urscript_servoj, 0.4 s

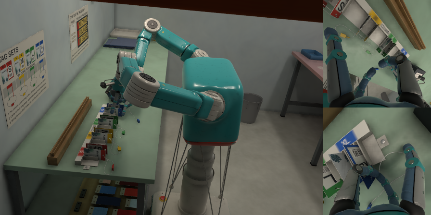R joints 116 47 -115 119 -102 46 84, 450 -112 27, 30 12 -94, -91 -25 -33, 0, tips 0 -5 112, 76 0 122, 0 6 112, -75 0 122. L joints 109 61 -79 116 -77 75 77, 434 125 186, 21 -18 -96, 98 -1 21, 12, tips 0 13 111, 95 0 110, 0 -13 111, -96 0 109. Torso joints 315. Base. Camera 227 1302 788, 0 -89 -46, -100 -5 8
servoj([2.0201, 0.8171, -2.0006, 2.0775, -1.7863, 0.7988, 1.4745]) # right
rq_move(255) # right
set_thumb([0.000, -0.005, 0.112]) # right
set_index([0.076, 0.000, 0.122]) # right
set_middle([0.000, 0.006, 0.112]) # right
set_ring([-0.075, 0.000, 0.122]) # right
servoj([1.9046, 1.0714, -1.3748, 2.0264, -1.3398, 1.3075, 1.3425]) # left
rq_move(230) # left
set_thumb([0.000, 0.013, 0.111]) # left
set_index([0.095, 0.000, 0.110]) # left
set_middle([0.000, -0.013, 0.111]) # left
set_ring([-0.096, 0.000, 0.109]) # left
set_torso([0.315])
set_base([0.000, 0.000, 0.0000])

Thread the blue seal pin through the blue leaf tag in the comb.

servoj([2.0085, 0.8047, -1.9816, 2.0786, -1.7995, 0.8155, 1.6161]) # right
set_thumb([0.000, -0.001, 0.108]) # right
set_middle([0.000, -0.001, 0.107]) # right
servoj([1.9030, 1.0715, -1.3756, 2.0273, -1.3411, 1.3061, 1.3427]) # left
set_thumb([0.000, 0.014, 0.111]) # left
set_index([0.097, 0.000, 0.108]) # left
set_ring([-0.097, 0.000, 0.108]) # left
